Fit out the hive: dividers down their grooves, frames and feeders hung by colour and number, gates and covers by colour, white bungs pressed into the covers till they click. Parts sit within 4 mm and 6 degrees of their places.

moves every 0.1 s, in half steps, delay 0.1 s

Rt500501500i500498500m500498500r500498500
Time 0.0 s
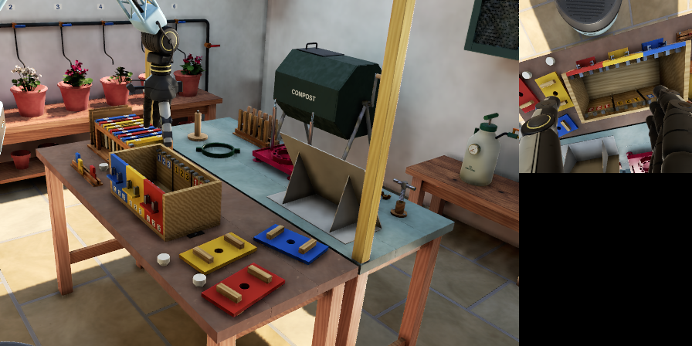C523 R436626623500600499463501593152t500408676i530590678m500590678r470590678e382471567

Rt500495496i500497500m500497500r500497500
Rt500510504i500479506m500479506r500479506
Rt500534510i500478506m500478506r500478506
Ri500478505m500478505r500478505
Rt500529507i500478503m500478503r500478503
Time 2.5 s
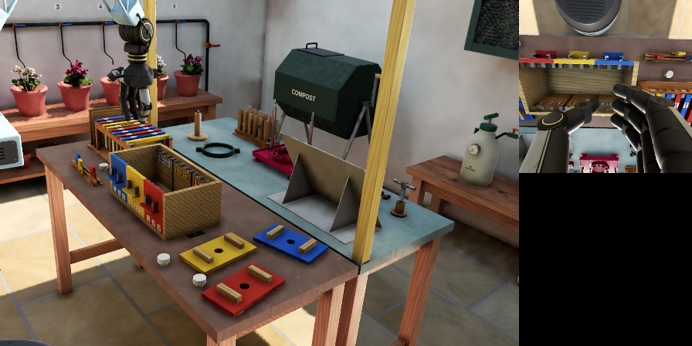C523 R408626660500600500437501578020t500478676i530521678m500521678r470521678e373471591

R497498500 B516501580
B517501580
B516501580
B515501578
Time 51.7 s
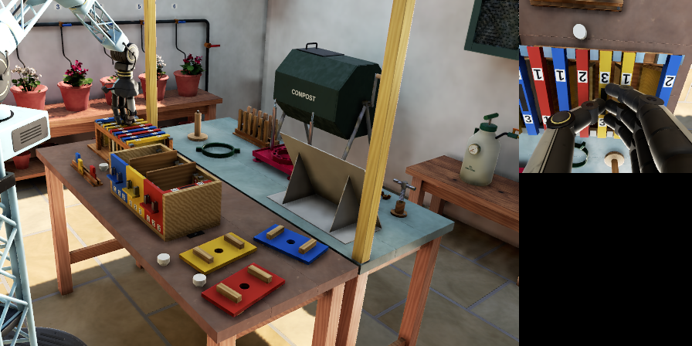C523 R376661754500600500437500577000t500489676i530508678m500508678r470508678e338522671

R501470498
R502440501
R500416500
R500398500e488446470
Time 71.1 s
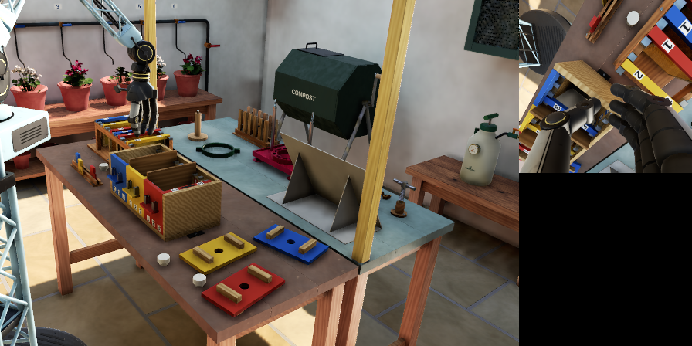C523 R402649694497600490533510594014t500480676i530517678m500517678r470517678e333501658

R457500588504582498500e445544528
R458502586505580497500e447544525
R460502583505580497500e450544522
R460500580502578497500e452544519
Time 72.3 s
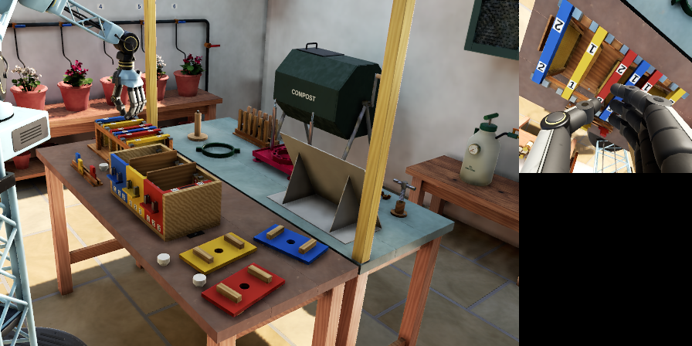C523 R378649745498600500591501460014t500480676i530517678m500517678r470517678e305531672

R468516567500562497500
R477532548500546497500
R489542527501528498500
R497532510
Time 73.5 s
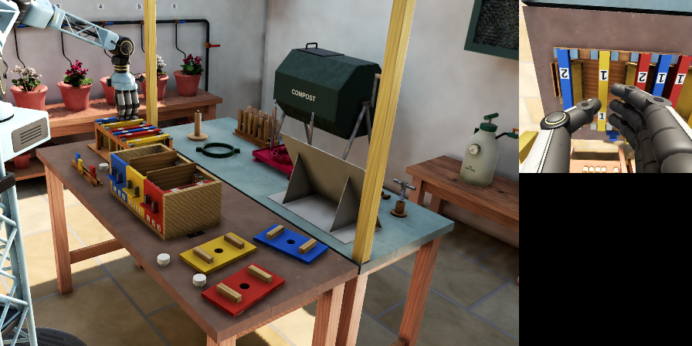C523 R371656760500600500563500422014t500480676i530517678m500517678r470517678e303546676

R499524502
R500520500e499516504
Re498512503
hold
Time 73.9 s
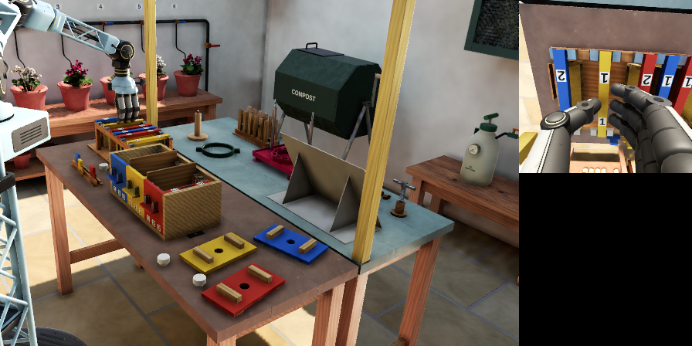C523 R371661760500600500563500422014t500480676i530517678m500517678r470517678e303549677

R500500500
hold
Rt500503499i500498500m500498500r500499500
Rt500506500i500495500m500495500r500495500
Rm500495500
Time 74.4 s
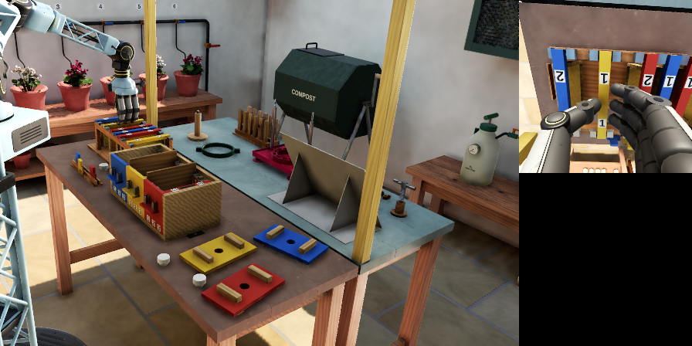C523 R371662760500600500563500422012t500481676i530516678m500516678r470516678e303550677

R501500498499500502500t500505500i500495500m500495500r500495500
Rt500506500i500495500m500495500r500495500
Rt500506499i500495500m500495500r500495500
Rt500502499i500499500m500499500r500499500
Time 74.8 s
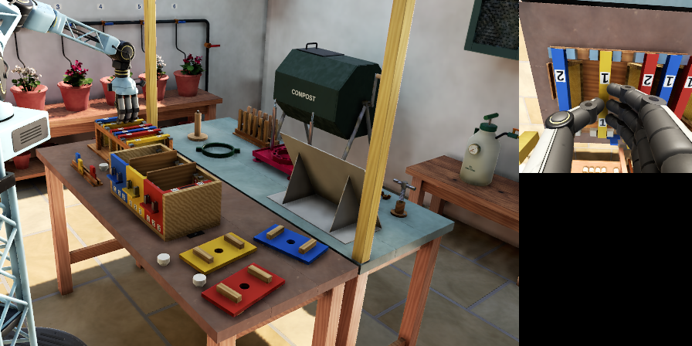C523 R371661760500600500563500422000t500487676i530510678m500510678r470510678e304550677

Rt500510496i500495498m500495498r500495498
Rt500521489i500489495m500488494r500490495
Rt500532481i500483492m500482491r500483492
Rt500534479i500482491m500481491r500482491
R500500500
R500486500
R500468500
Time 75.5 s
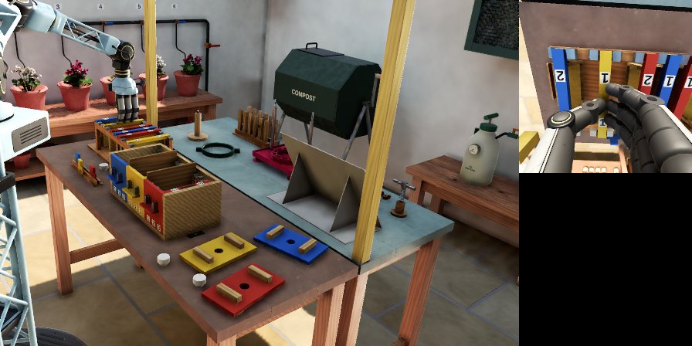C523 R371661760500600500563500422000t500489676i530508678m500508678r470508678e304550677

R500436500
R500412500e493456487
R502392501e494446482
R500388500500500500500e495444481
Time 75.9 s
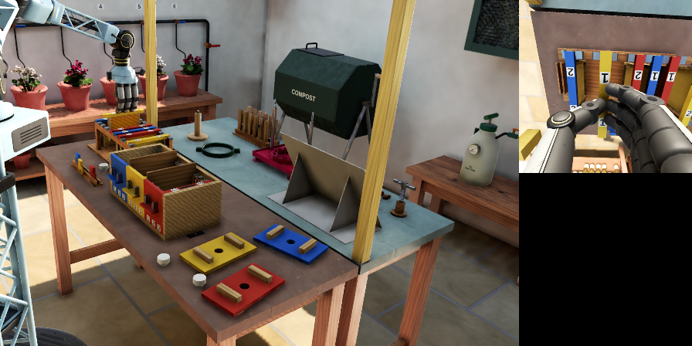C523 R371650760500600500563500422000t500489676i530508678m500508678r470508678e303543676

R504384495e499440479
R510390485e499440476
R525418456e495440473
R539450424e491442473
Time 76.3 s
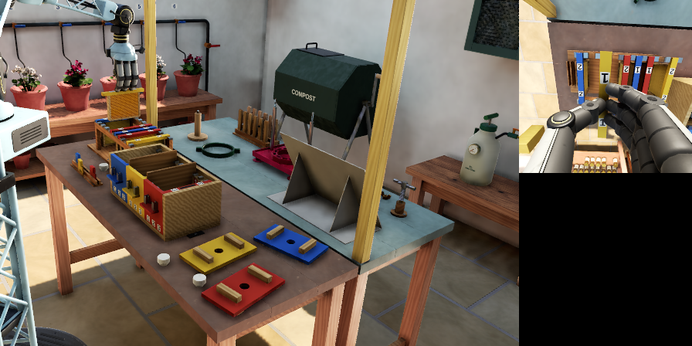C523 R372624758500600500563500422000t500489676i530508678m500508678r470508678e302531671

R551478403e491448473
R555492398
R556500396
R555500398498500499500
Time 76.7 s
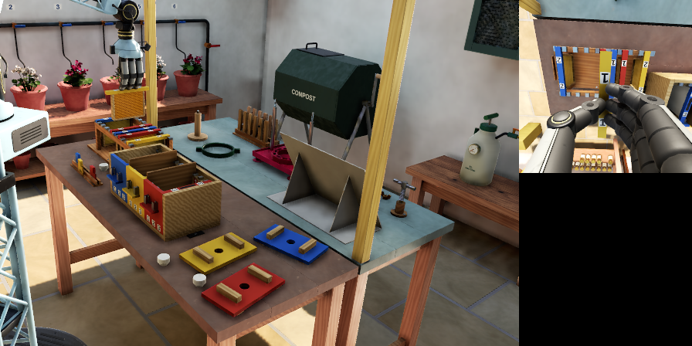C523 R382620738499600501563501422000t500489676i530508678m500508678r470508678e300519665

R554498395e505464481
R554498395e508468483
R555500398e514468483
R556500396e521466483
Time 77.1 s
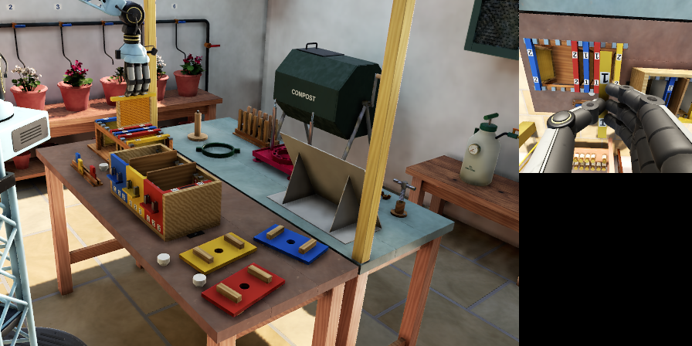C523 R393620717500600501563501422000t500489676i530508678m500508678r470508678e301510661

R556498396e525468484
R556498396e527468485
R555500398e531470486
R555498398e535472487
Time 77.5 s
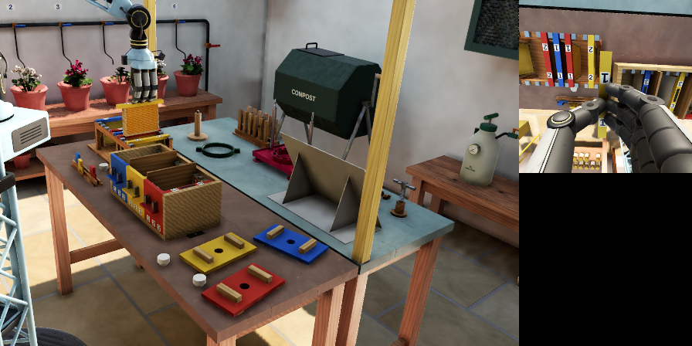C523 R404620695500600501563501422000t500489676i530508678m500508678r470508678e307503657

R553498397e537474488
R556498396
R555498398
R555500398
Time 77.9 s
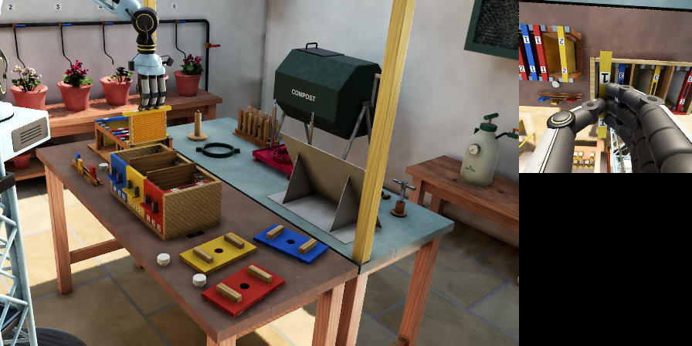C523 R415620673500600501563501422000t500489676i530508678m500508678r470508678e315497654

R553504397e552484492
R551514403
R540546427
R524578453
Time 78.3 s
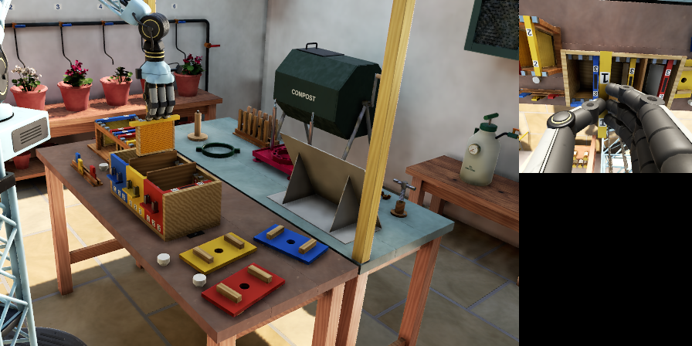C523 R426623653500600501563501422000t500489676i530508678m500508678r470508678e327493651

R510588477e544540535
R502576494500500500500e534540532
R498574499503500502500e539534525
R498578499506500505500e554532519
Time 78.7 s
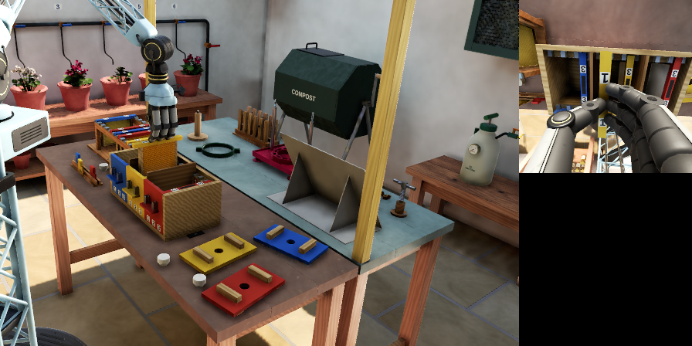C523 R428638649499600501563501422000t500489676i530508678m500508678r470508678e337499657

R500574500508500506500e559530516
R500562500508500506500e551526512
R498536499
hold
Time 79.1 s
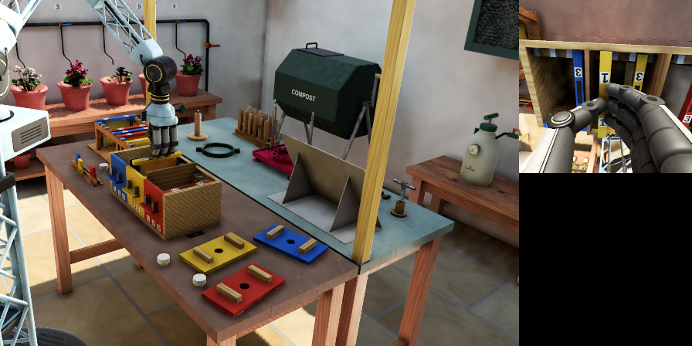C523 R428654649495600506563508422000t500489676i530508678m500508678r470508678e348506661

hold
hold
R500500500
R502504501505500504500
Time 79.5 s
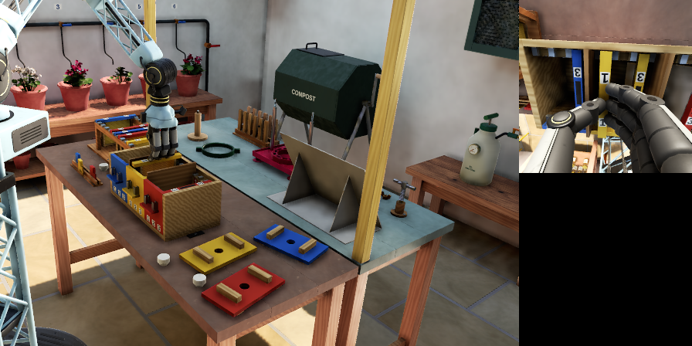C523 R428655649495600506563508422000t500489676i530508678m500508678r470508678e350506661

R502508501508500506500
R504510501506500505500
R500512500505500504500
R497512500
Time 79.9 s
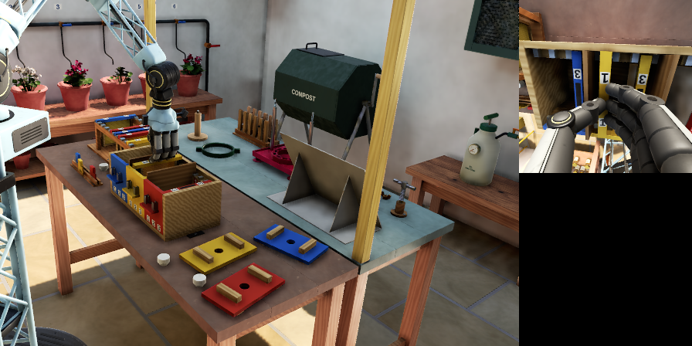C523 R428657649492599510562513423000t500489676i530508678m500508678r470508678e354506660

R500510497503500502500
R501510498
R500510500
R500512500
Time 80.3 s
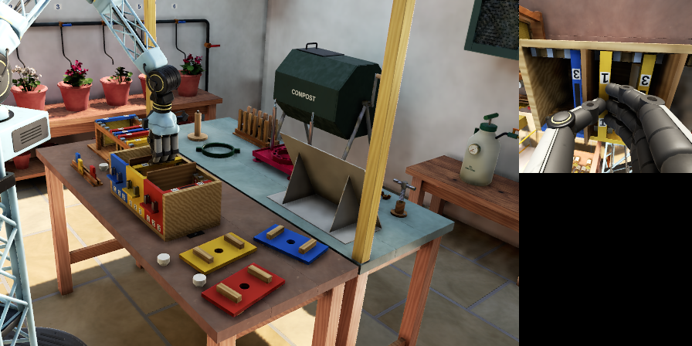C523 R428659649491599512562515423000t500489676i530508678m500508678r470508678e357507660

R500512500
R500510500
hold
hold
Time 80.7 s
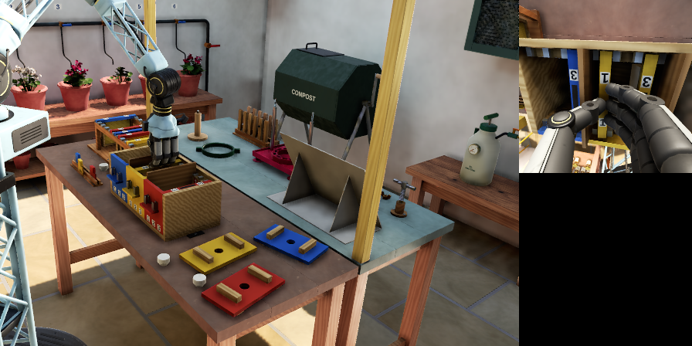C523 R428661649491599512562515423000t500489676i530508678m500508678r470508678e358509660

R499502502
Rt500528483i500485493m500485493r500486493
Rt500512493i500496497m500496497r500496497
Rt500496499i500506500m500506500r500506500
Rt500492500i500508500m500508500r500508500
Rt500490501i500509501r500509501
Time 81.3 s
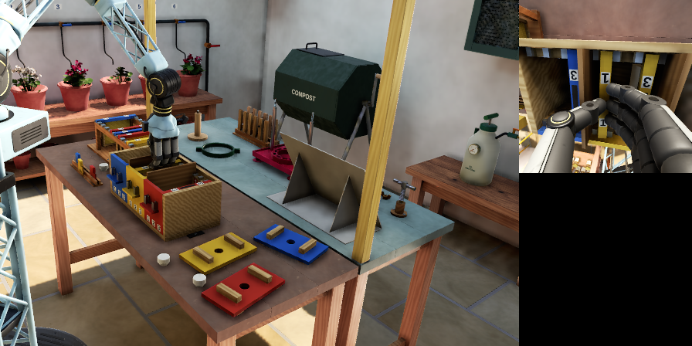C523 R428662649490599512562515423000t500489674i530511677m500511677r470511677e359509660

Rt500489502i500505501r500505501
Rt500489502i500502500
Rt500489503
R496490505t500489503
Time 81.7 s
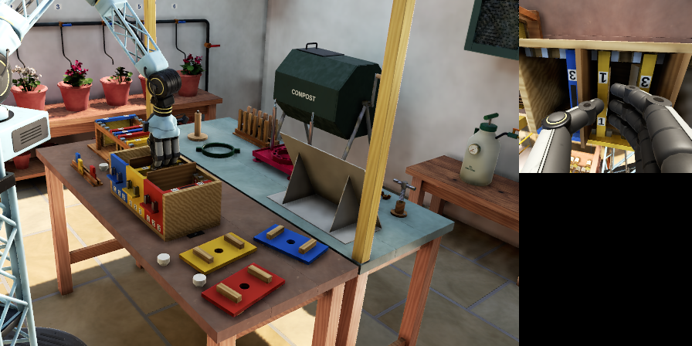C523 R429661649491599512562515423008t500485674i530517678m500516678r470517678e359509660

R496474505t500489503
R492452514t500490503e462472490
R485436529498500499500t500491503e444464487
R474448556497500498500t500493502e431474494
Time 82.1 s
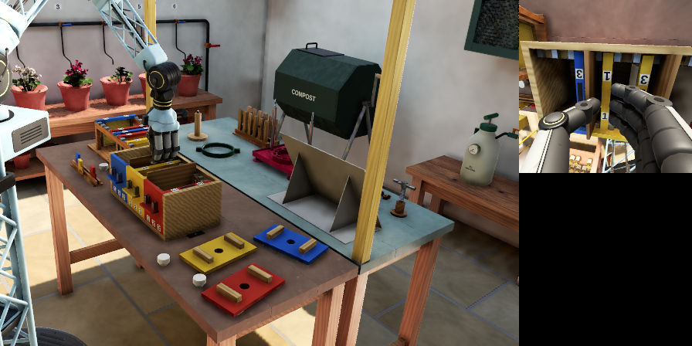C523 R428654650491599512562515423015t500478676i530517678m500517678r470517678e356505659

R463474580497500498500t500501500e428494507
R456494595497500498500t500506499e425512518
R453500603495500496500
R453500603495500496500t500505499
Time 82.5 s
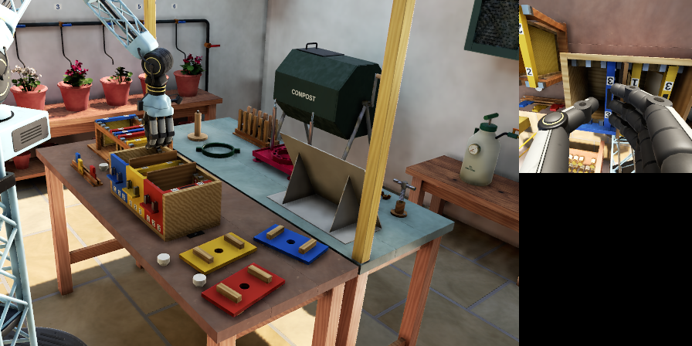C523 R420649667492599509562512423016t500477677i530517678m500517678r470517678e341503660

R453500603498500496500
R454500601498500496500e439526516
R454500601497500498500e440534519
R453500603497500498500e444536517
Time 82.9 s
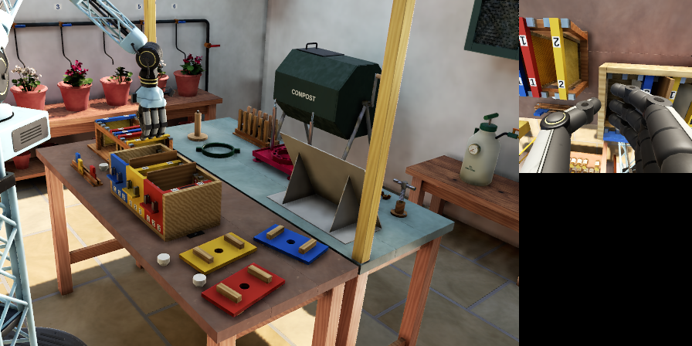C523 R411649688495600506563508422013t500480676i530517678m500517678r470517678e328508663

R453502603498500496500e450536515
R453500603498500496500e453536514
R453500603497500498500e459540516
R453500603497500498500e465542516
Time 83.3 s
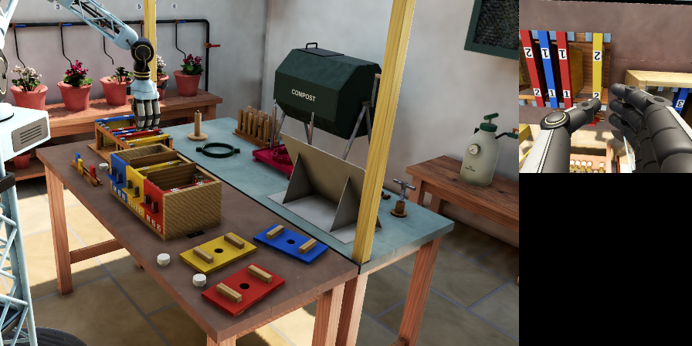C523 R402649707497600504563504422013t500480676i530517678m500517678r470517678e316516667

R454502601e470542515
R456506598500500497500e475546516
R458512592498500496500e482550519
R469526569e491546518
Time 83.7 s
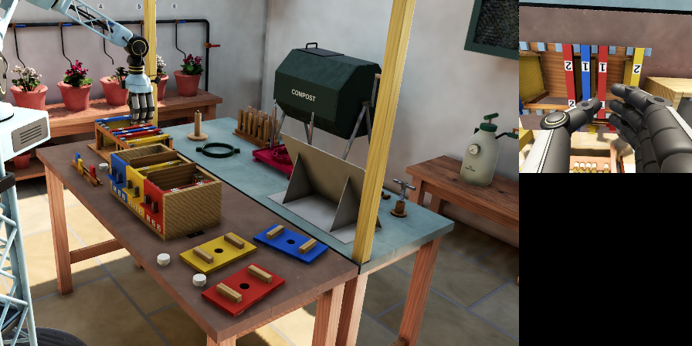C523 R393649728499600501563501422013t500480676i530517678m500517678r470517678e310526671

R482542539e499542517
R495536513
R499518504
R500502500
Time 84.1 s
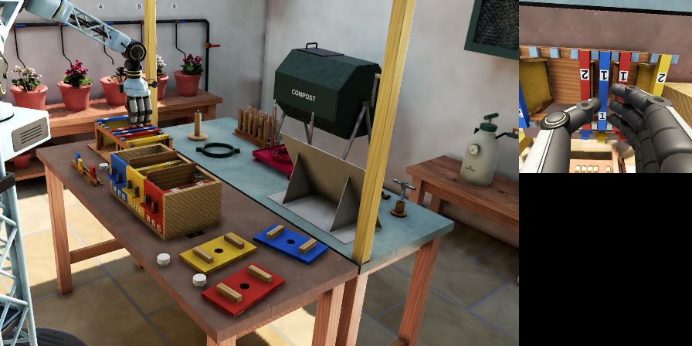C523 R388656738500600500563499422013t500480676i530517678m500517678r470517678e308535674

hold
hold
hold
hold
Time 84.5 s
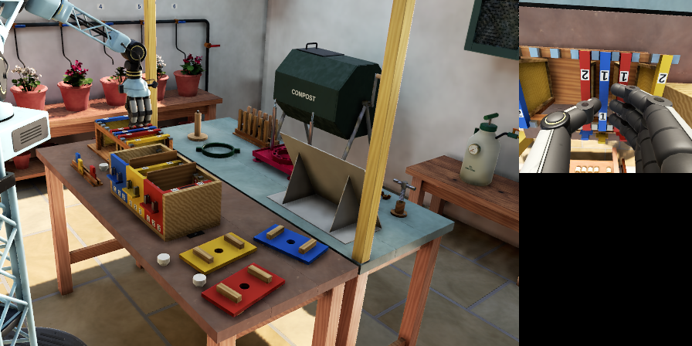C523 R388657738500600500563500422013t500480676i530517678m500517678r470517678e309534674

hold
hold
hold
R500512500
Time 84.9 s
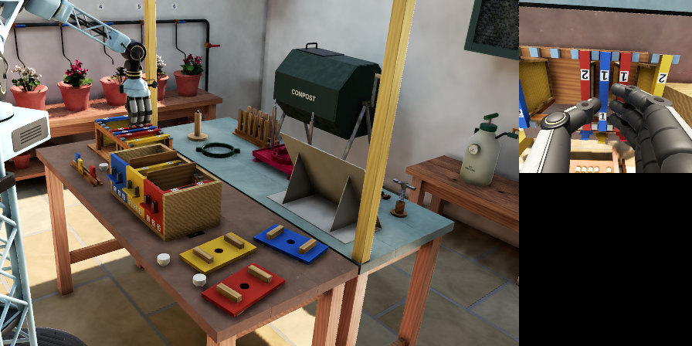C523 R388657738500600500563500422013t500480676i530517678m500517678r470517678e309534674

R500524500499498502500
R501528498
R501520498500500500500
hold
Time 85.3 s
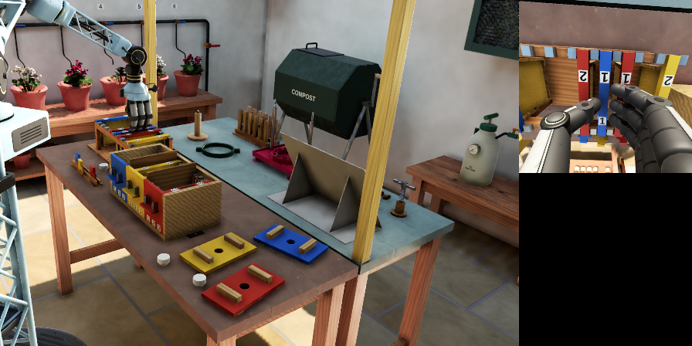C523 R389661738500600500563500423013t500480676i530517678m500517678r470517678e310536675

hold
R500500500
hold
Rt500503500i500499500m500499500r500498500
Rt500506500i500495500m500495500r500495500
Rr500495500
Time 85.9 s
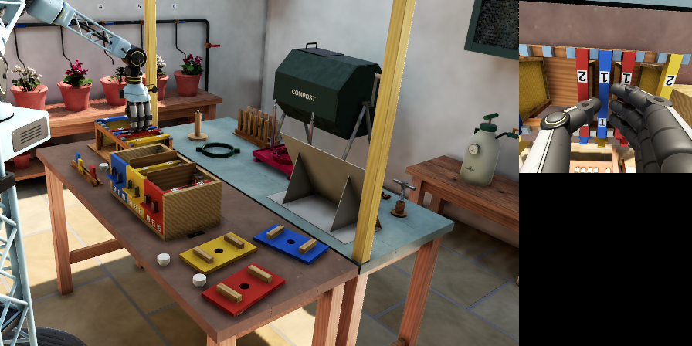C523 R388662738500600500563500422013t500481676i530517678m500516678r470517678e310537675

Rt500506500i500495500m500495500r500494500
Rt500506499i500495500m500495500r500494500
Rt500506499i500495500m500495500r500494500
Rt500502499i500498500m500499500r500499499
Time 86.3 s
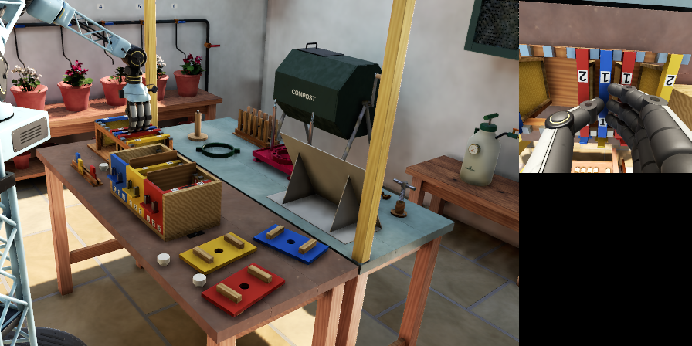C523 R388661738500600500563500422001t500487676i530511678m500511678r470511678e310537675

Rt500513494i500494497m500494497r500493497
Rt500525486i500488494m500486493r500486493
Rt500534479i500482491m500481491r500481491
hold
R500500500
R500486500
R500468500
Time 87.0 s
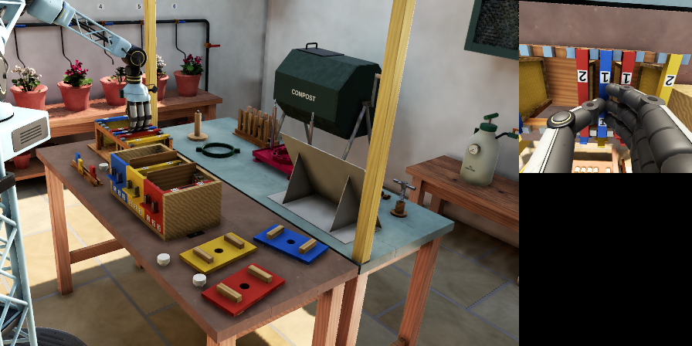C523 R388661738500600500563500422000t500489676i530509678m500509678r470508678e310537675

R502434501
R502408501e490454480
R500390500e489446476
R498386499e490444474
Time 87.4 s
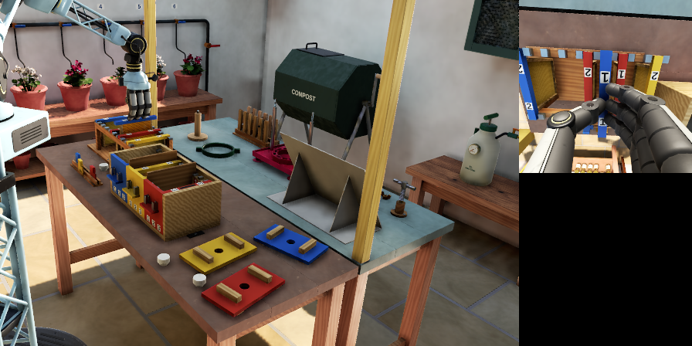C523 R389647738500600500563500422000t500489676i530509678m500509678r470508678e309530672

R502384494e492440471
R508390481e495442468
R518420448e494442465
R527452414e496442463
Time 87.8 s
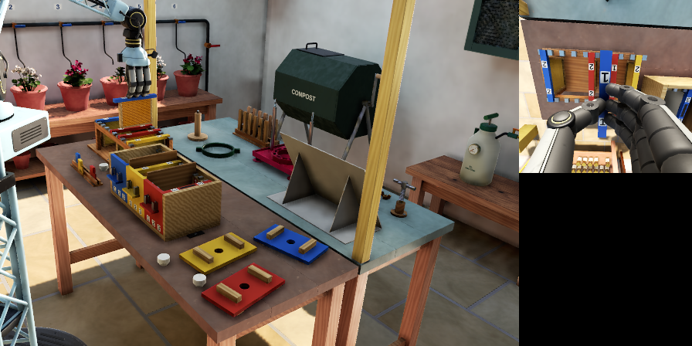C523 R389624735500600500563500422000t500489676i530509678m500509678r470508678e306518666

R535480393e499446466
R536494389e502450468
R536500386e505456471
R536500386
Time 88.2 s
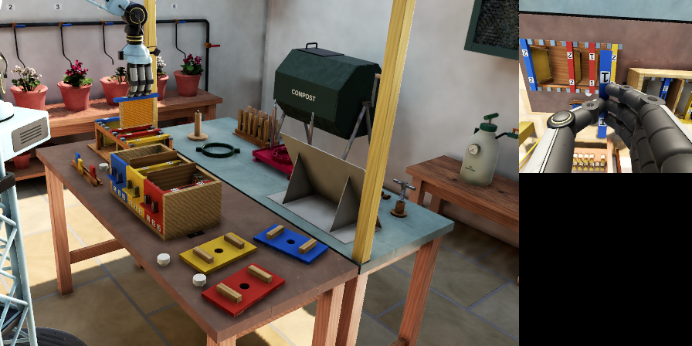C523 R396620714500600501563501422000t500489676i530509678m500509678r470508678e306506659

R536500386
R536500386
R536502386e519466476
R534510392
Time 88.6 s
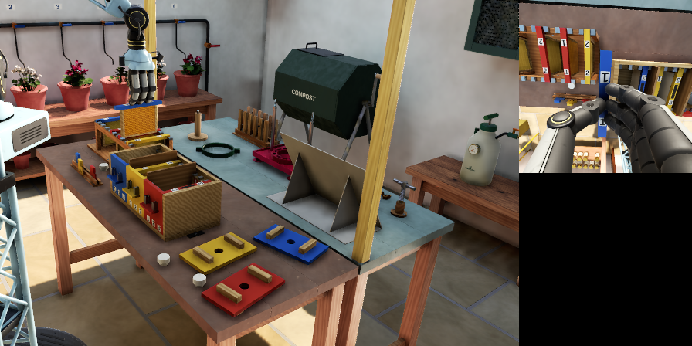C523 R403621690499600501563501422000t500489676i530509678m500509678r470508678e309496652

R527544417
R519576444
R509588472e527536537
R502580491e520540536
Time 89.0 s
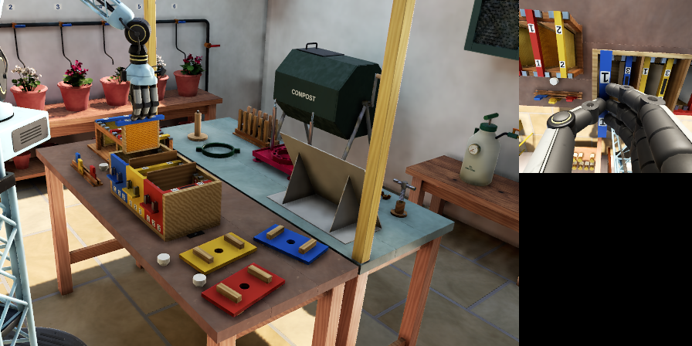C523 R408629675499600501563501422000t500489676i530509678m500509678r470508678e316494652

R498576499e520540536
R499578502502502501500e527538534
R499576502e529538531
R500564500502500501500e526532525
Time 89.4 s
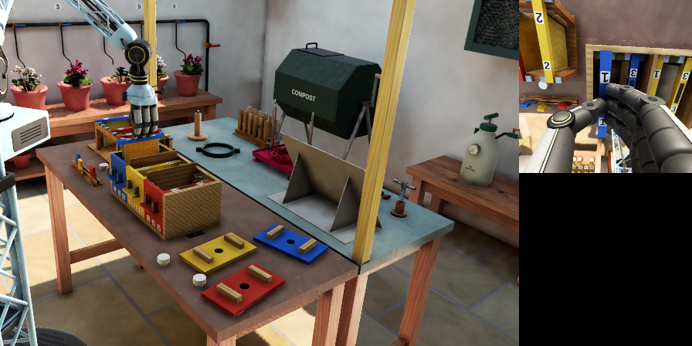C523 R408648674499600501562501422000t500489676i530509678m500509678r470508678e321503659

R498536499e515518514
R500512500503500500500e505506504
Re500498497
hold
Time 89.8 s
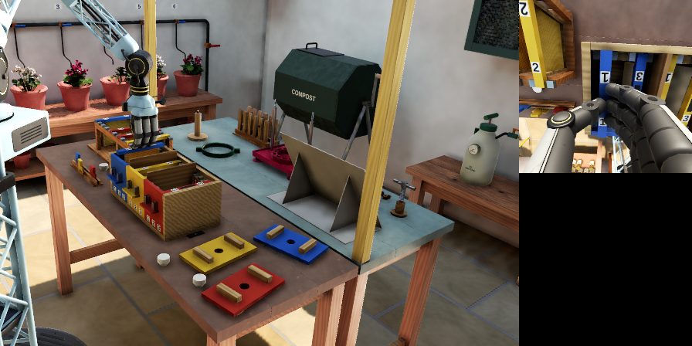C523 R408655674499600501563502422000t500489676i530509678m500509678r470508678e325507663

hold
hold
R498502499
R498506499502500501500
R500510500503498502500
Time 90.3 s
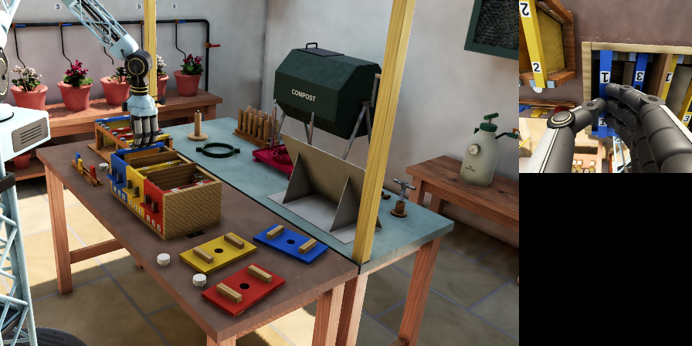C523 R407655674499600502563502422000t500489676i530509678m500509678r470508678e325507663

R500510500503498502500
R500510500
R500510500502500501500
R500512500
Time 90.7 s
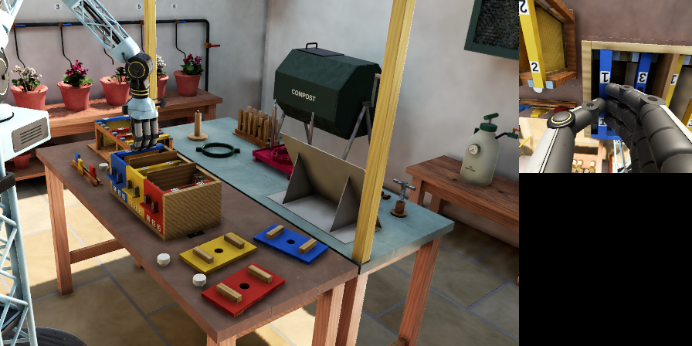C523 R407657674497600504563504423000t500489676i530509678m500509678r470508678e327507663

R501512498
R501510498
R500510500
R500510500
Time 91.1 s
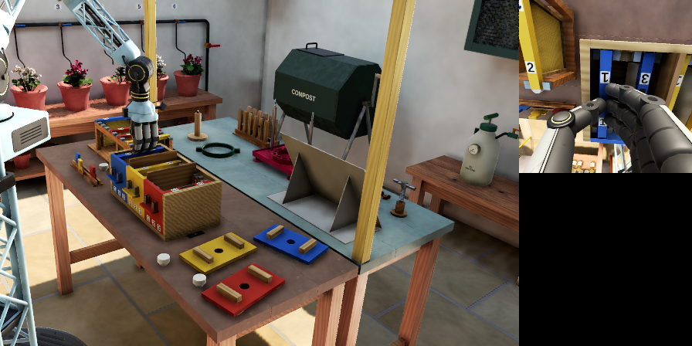C523 R407660674497600504563505423000t500489676i530509678m500509678r470508678e329509664

R500512500
R500508500
hold
R500500500
